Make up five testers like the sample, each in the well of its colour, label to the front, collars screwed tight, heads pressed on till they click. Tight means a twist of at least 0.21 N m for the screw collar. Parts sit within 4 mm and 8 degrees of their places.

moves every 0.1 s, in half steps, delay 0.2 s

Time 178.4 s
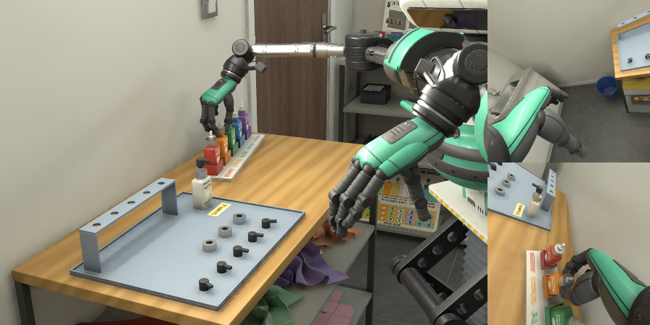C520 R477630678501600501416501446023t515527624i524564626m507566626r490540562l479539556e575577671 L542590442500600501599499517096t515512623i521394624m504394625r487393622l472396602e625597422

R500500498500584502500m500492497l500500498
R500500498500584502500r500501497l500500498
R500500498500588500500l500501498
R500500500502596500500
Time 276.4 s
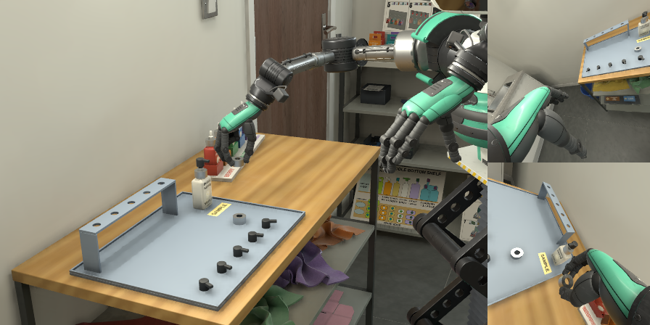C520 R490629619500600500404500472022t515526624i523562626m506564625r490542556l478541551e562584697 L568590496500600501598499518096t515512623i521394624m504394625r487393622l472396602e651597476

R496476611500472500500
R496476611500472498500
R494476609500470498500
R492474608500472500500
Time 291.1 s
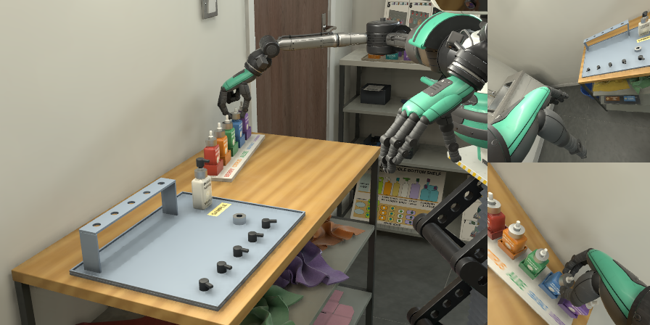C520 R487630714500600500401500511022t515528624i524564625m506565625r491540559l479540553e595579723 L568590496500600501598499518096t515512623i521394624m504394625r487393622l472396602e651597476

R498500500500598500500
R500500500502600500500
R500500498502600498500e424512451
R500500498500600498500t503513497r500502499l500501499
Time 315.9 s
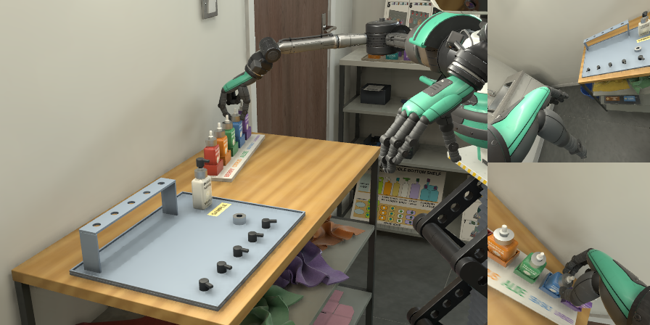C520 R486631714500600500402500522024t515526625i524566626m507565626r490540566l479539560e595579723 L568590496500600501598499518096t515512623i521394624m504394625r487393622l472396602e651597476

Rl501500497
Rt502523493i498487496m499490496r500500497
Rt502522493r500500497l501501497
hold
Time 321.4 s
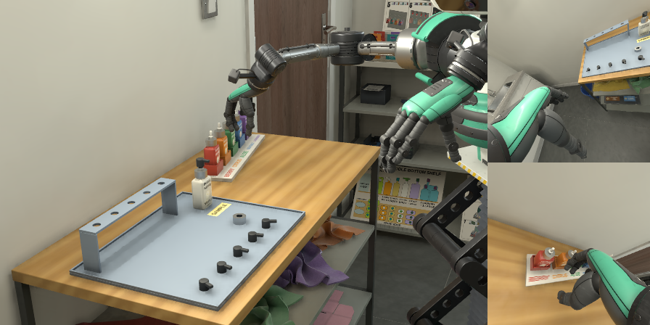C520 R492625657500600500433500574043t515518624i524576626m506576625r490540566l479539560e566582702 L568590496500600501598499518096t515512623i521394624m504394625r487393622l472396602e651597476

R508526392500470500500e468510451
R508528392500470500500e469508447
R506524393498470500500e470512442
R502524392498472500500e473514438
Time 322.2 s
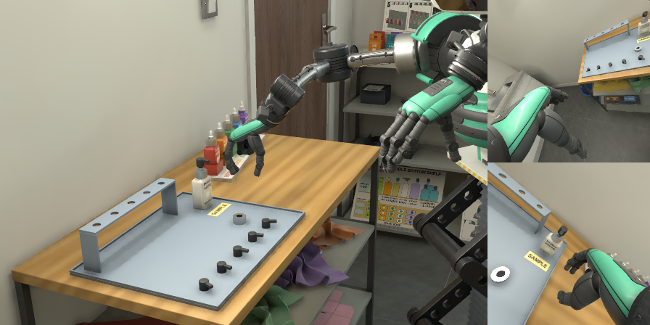C520 R495636610501600500408501538043t515518624i524576626m506576625r490540566l479539560e553588679 L568590496500600501598500518096t515512623i521394624m504394625r487393622l472396602e651597476

R487530408498484502500e490512425
R487526430498490502500
R490520455
R495514481
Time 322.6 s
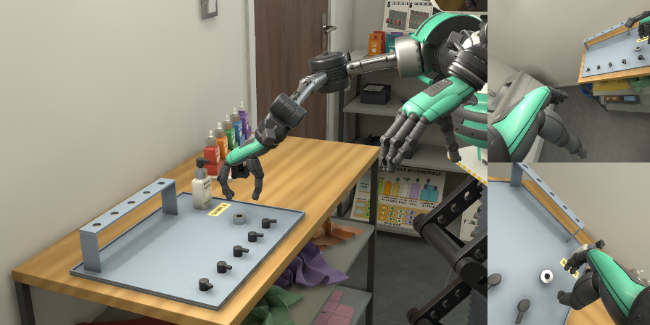C520 R493643588501600500403501524043t515518624i524576626m506576625r490540566l479539560e550591662 L568590496500600501598499518096t515512623i521394624m504394625r487393622l472396602e651597476

hold
R500500502
R500498500500500500500
hold
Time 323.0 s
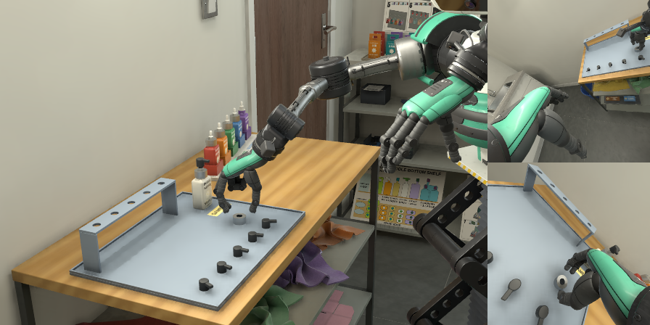C520 R492646582500600500402500522043t515518624i524576626m506576625r490540566l479539560e550592656 L568590496500600501598499518096t515512623i521394624m504394625r487393622l472396602e651597476

R500500500
R500510502
R500522502
R500528500
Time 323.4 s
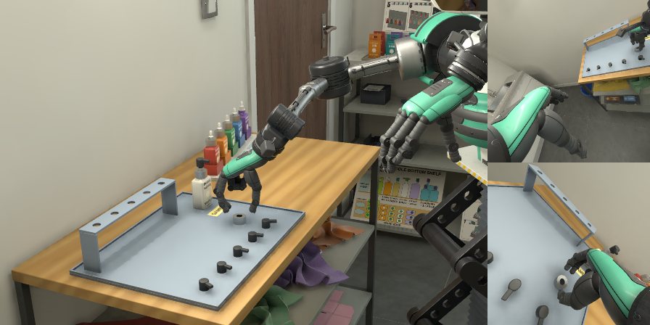C520 R492646582500600500402500522043t515518624i524576626m506576625r490540566l479539560e550592656 L568590496500600501598499518096t515512623i521394624m504394625r487393622l472396602e651597476

R500526500
R500516500
hold
hold
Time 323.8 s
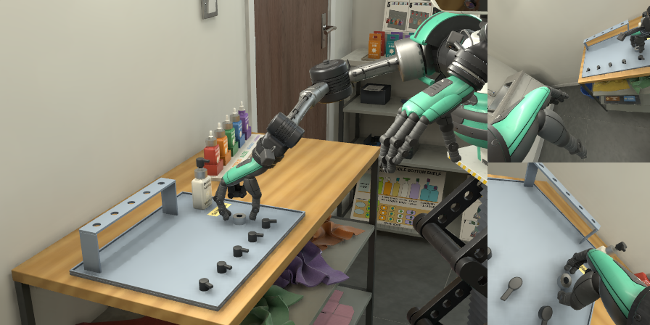C520 R492651582500600500402500522043t515518624i524576626m506576625r490540566l479539560e550594656 L568590496500600501598499518096t515512623i521394624m504394625r487393622l472396602e651597476

hold
R502498500t500505500i500494500m500495500
hold
Rt500505500i500494500m500495500
Rt500504500i500494500m500495500
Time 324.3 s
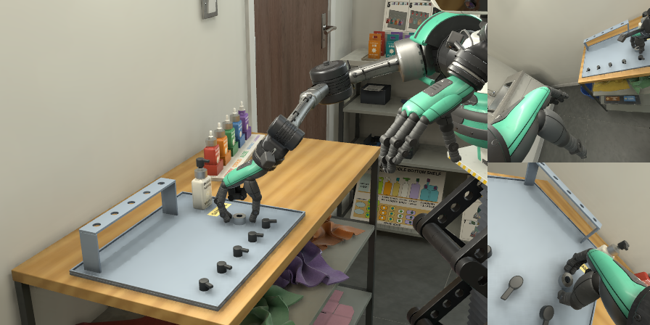C520 R492652582500600500402500522039t515520624i524573626m506574625r490540566l479539560e551595656 L568590496500600501598499518096t515512623i521394624m504394625r487393622l472396602e651597476

Rt500504500i500494500m500495500
Rt500504500i500494500m500495500
Rt500504500i500494500m500495500
Rt500500499i500498500m500495500
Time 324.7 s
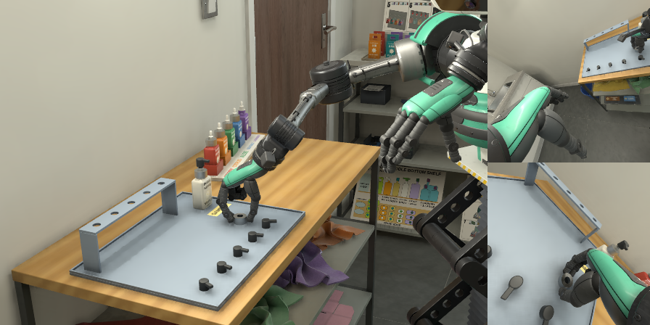C520 R492652582500600500402500522027t515525624i524566626m506567625r490540566l479539560e551595656 L568590496500600501598499518096t515512623i521394624m504394625r487393622l472396602e651597476

Rt500502499i500497499m500499499
Rt501508499i499496499m500498499r500500499l500500499
Rt501514497i499494498m500497498r500500497l500500497
Rt501515497i499493498m500495498l501500497
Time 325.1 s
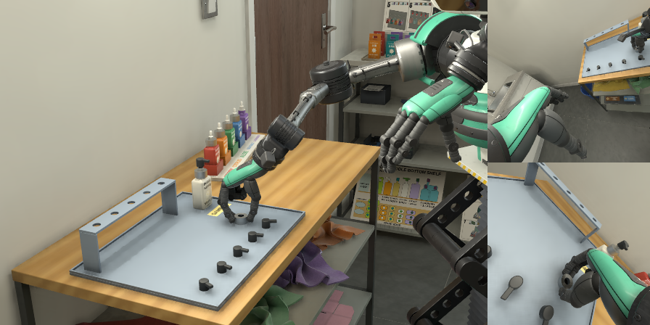C520 R492652582500600500402500522024t515524624i524563626m506565625r490540566l479539560e551595656 L568590496500600501598499518096t515512623i521394624m504394625r487393622l472396602e651597476

Rr500500497
R500496500i499492498m500494498r500500497l501501497
R499482504500498500500
R500464512500496500500r500500497
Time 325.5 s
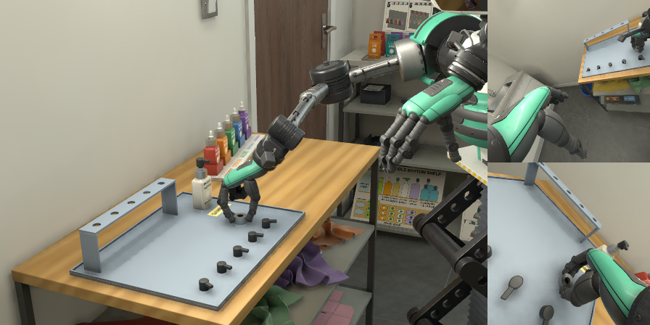C520 R492652582500600500402500522022t515527624i524563626m506565625r490540562l479539557e551595656 L568590496500600501598499518096t515512623i521394624m504394625r487393622l472396602e651597476

R501452541500492500500t502514497r500501497l500500498
R501450569500488500500e503472580
R499458595500484500500r500501497l500500498e512472602
R500468608500482498500
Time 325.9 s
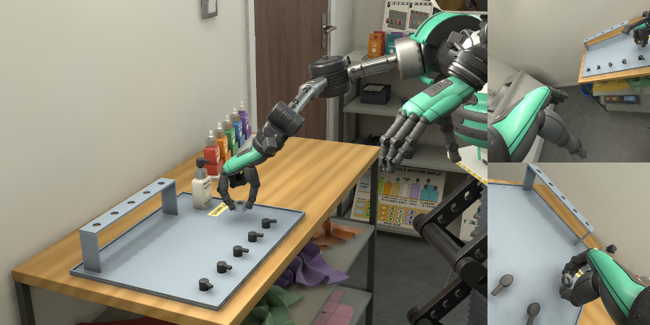C520 R492644588500600500402500518022t515527624i524563626m506565625r490541559l479540554e550592661 L568590496500600501598499518096t515512623i521394624m504394625r487393622l472396602e651597476

R500472612500480498500
R500472610500478500500r499501499l500501499
R500474610500476500500
R500474610500476498500e558476592
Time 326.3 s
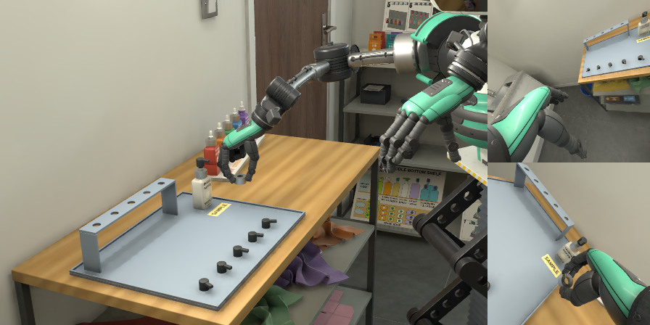C520 R492637610500600500400500504022t515527624i524563626m506565625r490541557l479540552e555588683 L568590496500600501598499518096t515512623i521394624m504394625r487393622l472396602e651597476

R500472610500476498500
R500472610500474500500
R500474610500474500500
R500474612500474498500
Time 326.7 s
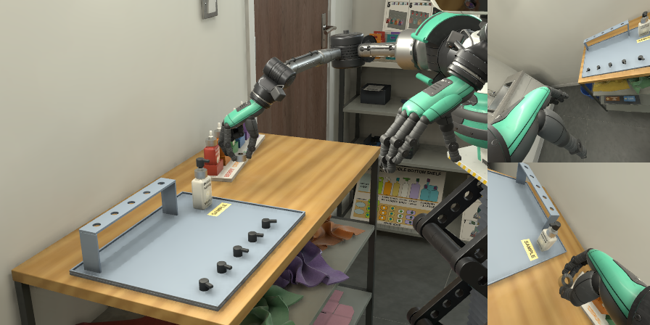C520 R492631634500600500401500486022t515527624i524563626m506565625r490542556l478541551e567584703 L568590496500600501598499518096t515512623i521394624m504394625r487393622l472396602e651597476

R498472611500472498500
R498474609500472500500
R500474610500472500500
R500472610500474500500
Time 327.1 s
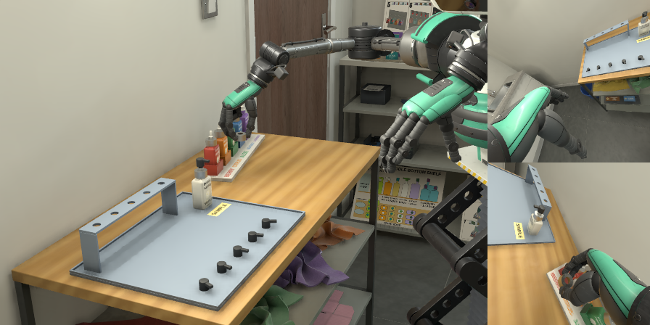C520 R491626657500600500406500466022t515527624i524563626m506565625r490542556l478541551e581580716 L568590496500600501598499518096t515512623i521394624m504394625r487393622l472396602e651597476

R500472612500474500500t503514497r500501499l500501499
R500474612500474500500
R500474610500474498500
R500474608500474498500
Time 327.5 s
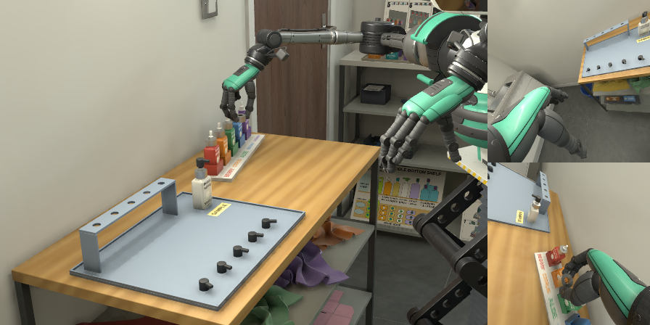C520 R491620681500600500414500449022t515527625i524563626m506565625r490542556l478542551e590578721 L568590496500600501598499518096t515512623i521394624m504394625r487393622l472396602e651597476

R500474610500476500500
R500474610502478500500e479490492
R498474609502480500500
R498476609502480500500
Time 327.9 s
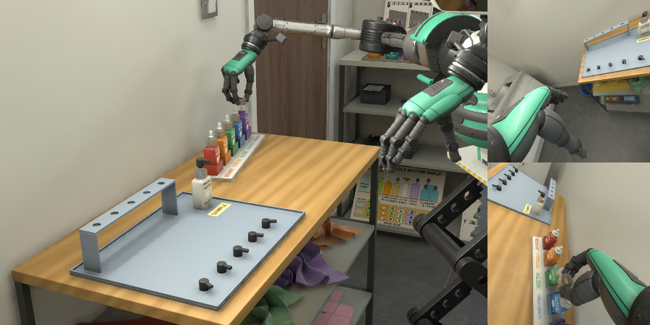C520 R491614704500600499425500434022t516527625i524563626m506565625r490543556l478542551e590578721 L568590496500600501598500518096t515512623i521394624m504394625r487393622l472396602e651597476

R500500598502484498500
R501524584502486498500
R502538557
R500540531
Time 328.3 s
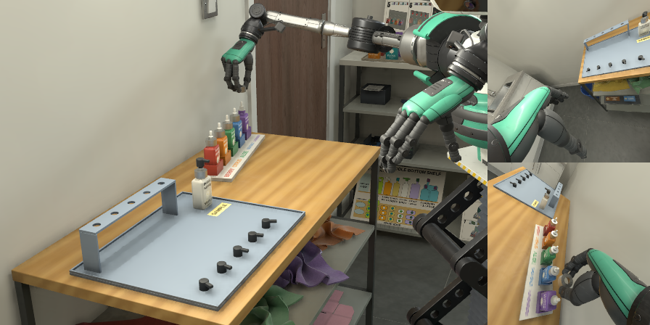C520 R491612726500600500434499425022t516527625i524563626m506565625r490543556l478542551e581576716 L568590496500600501598500518096t515512623i521394624m504394625r487393622l472396602e651597476

R500528512
hold
hold
hold
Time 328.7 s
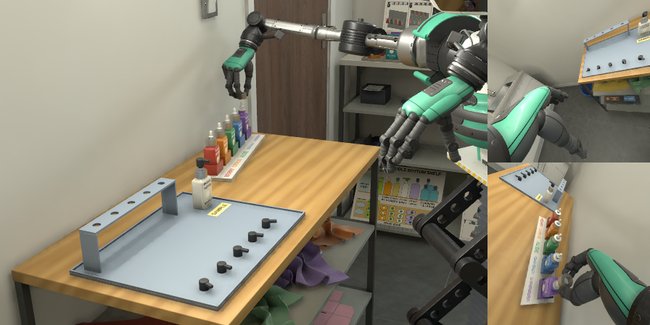C520 R491619732500600500436500423022t516527625i524563626m506565625r490543556l478542551e575577711 L568590496500600501598499518096t515512623i521394624m504394625r487393622l472396602e651597476

R500512502
R499524504
R500532502
R500532500
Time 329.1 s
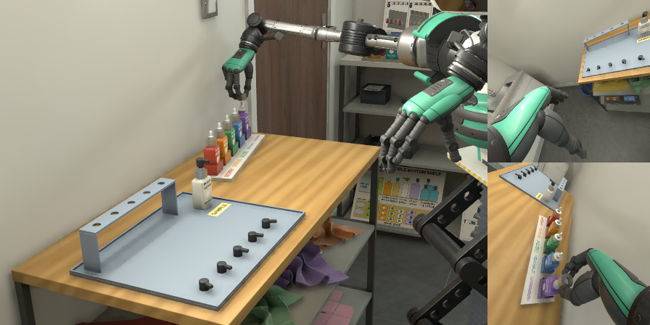C520 R491621732500600501436500423022t516527625i524563626m506565625r490543556l478542551e575577711 L568590496500600501598499518096t515512623i521394624m504394625r487393622l472396602e651597476

R500530498
R498526498
R500516500
hold
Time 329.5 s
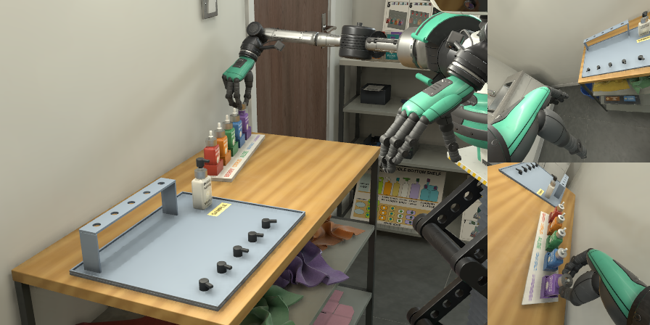C520 R491627732500600500436500423022t516527625i524563626m506565625r490543556l478542551e575580711 L568590496500600501598499518096t515512623i521394624m504394625r487393622l472396602e651597476

hold
R498500502500522500500t501515496i498491497
R500500502500546500500m500494498
R502500500500570500500
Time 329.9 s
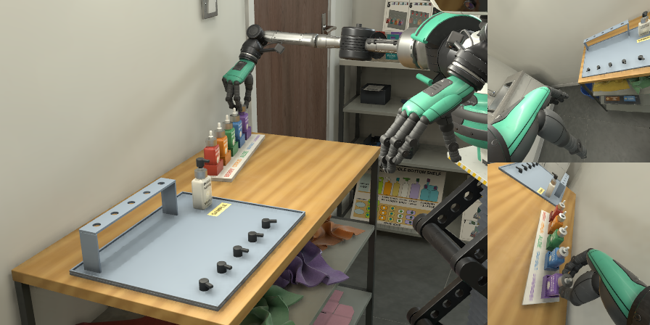C520 R490629732500600500435500424022t516527625i524563626m506565625r490543556l478542551e574581711 L568590496500600501598499518096t515512623i521394624m504394625r487393622l472396602e651597476

R502500500500588502500
R502500498500592502500
R502500498500590502500
R500500498500588502500
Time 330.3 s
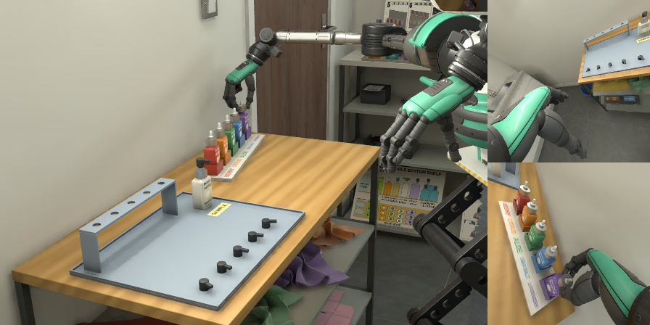C520 R491629733501600500405501469022t514527625i524563626m506565625r490543556l478542551e591580722 L568590496500600501598499518096t515512623i521394624m504394625r487393622l472396602e651597476

R500500498500588502500
R500500498500592500500
R500500498502596500500t504515496
R498500500502600500500e454508483
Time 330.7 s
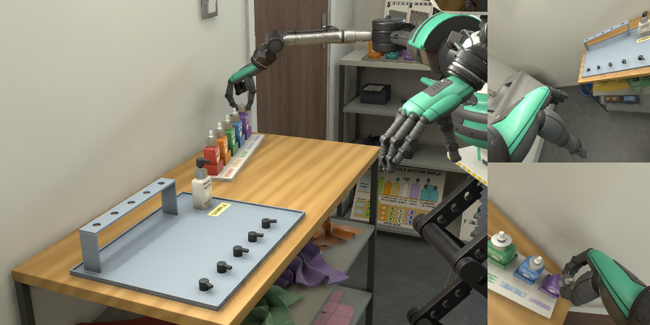C520 R491629732500600499406501533022t514527625i524563626m506565625r490543556l478542551e599577725 L568590496500600501598499518096t515512623i521394624m504394625r487393622l472396602e651597476

R498500500500600500500
R498500500500600498500
R500500498500602498500
R501500496502584498500
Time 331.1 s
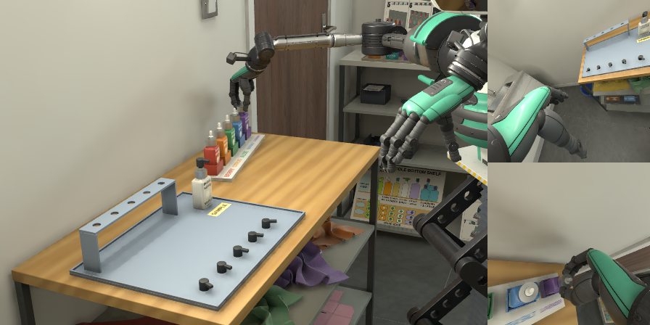C520 R491629732499600499451500587022t515527625i524563626m506565625r490543556l478542551e591579722 L568590496500600501598500518096t515512623i521394624m504394625r487393622l472396602e651597476

R501500496502544498500
hold
R502500500498502498500
R502500500
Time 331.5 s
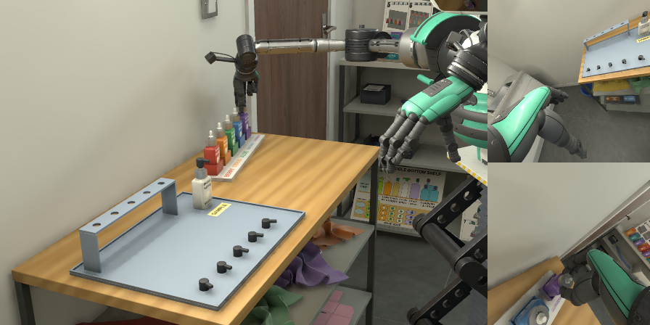C520 R491629732499600500495499600022t515527625i524563626m506565625r490543556l478542551e578582714 L568590496500600501598499518096t515512623i521394624m504394625r487393622l472396602e651597476

hold
hold
Rt502509498i499495499m500496499
R500500500500494500500t500501500i500499500m500499500
R500500500500476500500t500499500i500501500m500501500
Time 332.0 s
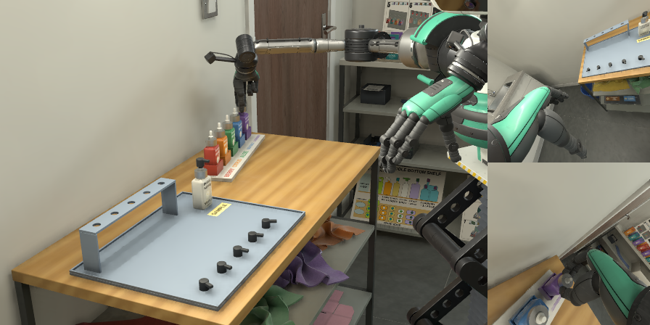C520 R491629732500600500496500600022t515527625i524563626m506565625r490543556l478542551e578582714 L568590496500600501598499518096t515512623i521394624m504394625r487393622l472396602e651597476

R500500500500454500500t500498500i500501500m500502500
R500500500498430500500t500498500i500502500m500502500
R502500500498412500500t500498500i500502500m500503500
R502500500500402500500t500494500i500509500m500507500r500499502l500499501
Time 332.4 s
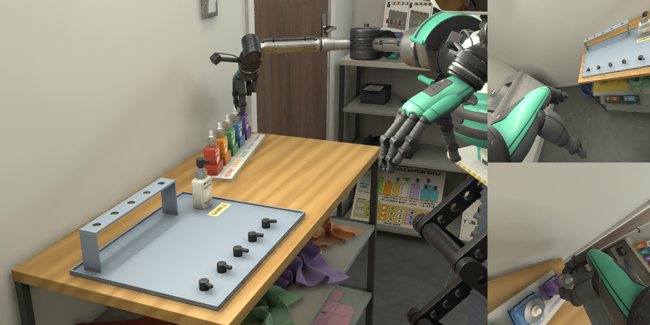C520 R491629732500600500472500596026t515525625i524565626m506567626r490543556l478542551e582581716 L568590496500600501598499518096t515512623i521394624m504394625r487393622l472396602e651597476

R502500500500400500500t500496500m500506500r500498506l501498505
R500500500498402502500i499505500r500499504l500498504
R500498500498404502500i499501499r500498504l501498506
R500498502498408502500r500499505
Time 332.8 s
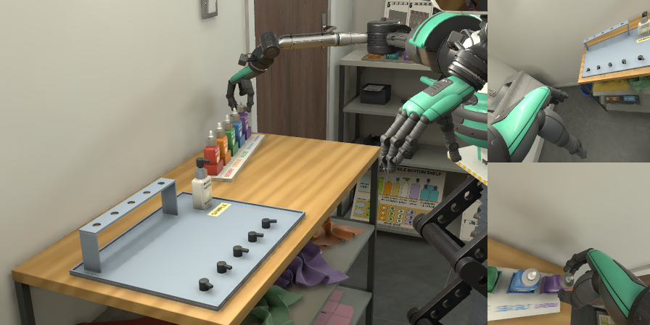C520 R491629732501600500416501555038t515520625i524573626m507573626r490541559l478540553e595578723 L568590496500600501598499518096t515512623i521394624m504394625r487393622l472396602e651597476

R499498504498412502500t500501500l501500504
R499500504500412502500r500501503l501500502
R500500502500412500500r500500502
R498500500498416500500l500500501e438512470
